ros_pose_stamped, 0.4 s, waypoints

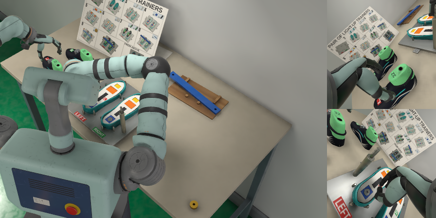R 451 81 90, -13 3 -99, 96 -25 -13, 0, tips 15 31 90, 15 47 92, 5 36 62. L 595 315 112, -8 -9 -99, -77 64 0, 63, tips 12 -1 104, 18 -77 105, 3 -77 106. Base. Camera -444 -414 1195, 62 15 -77, 24 -97 1
right_pose: {position: {x: 0.4514, y: 0.0811, z: 0.0902}, orientation: {x: -0.790, y: -0.609, z: 0.041, w: 0.051}}
right_gripper: {position: 0.0000}
right_thumb: {thumb_x: 0.0145, thumb_y: 0.0314, thumb_z: 0.0904}
right_index: {index_x: 0.0153, index_y: 0.0474, index_z: 0.0921}
right_middle: {middle_x: 0.0054, middle_y: 0.0364, middle_z: 0.0620}
left_pose: {position: {x: 0.5955, y: 0.3145, z: 0.1120}, orientation: {x: 0.426, y: -0.903, z: 0.023, w: 0.054}}
left_gripper: {position: 0.0632}
left_thumb: {thumb_x: 0.0121, thumb_y: -0.0010, thumb_z: 0.1041}
left_index: {index_x: 0.0179, index_y: -0.0768, index_z: 0.1050}
left_middle: {middle_x: 0.0034, middle_y: -0.0767, middle_z: 0.1055}
base: {forward: 0.0000, left: 0.0000, turn_left: 0.000}

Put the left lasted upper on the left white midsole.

right_pose: {position: {x: 0.4511, y: 0.0812, z: 0.0903}, orientation: {x: -0.790, y: -0.609, z: 0.041, w: 0.051}}
right_gripper: {position: 0.0001}
right_thumb: {thumb_x: 0.0141, thumb_y: 0.0318, thumb_z: 0.0902}
right_index: {index_x: 0.0153, index_y: 0.0471, index_z: 0.0921}
right_middle: {middle_x: 0.0053, middle_y: 0.0364, middle_z: 0.0621}
left_pose: {position: {x: 0.5956, y: 0.3136, z: 0.0280}, orientation: {x: 0.426, y: -0.903, z: 0.023, w: 0.054}}
left_gripper: {position: 0.0634}
left_thumb: {thumb_x: 0.0120, thumb_y: -0.0004, thumb_z: 0.1037}
left_middle: {middle_x: 0.0034, middle_y: -0.0768, middle_z: 0.1055}
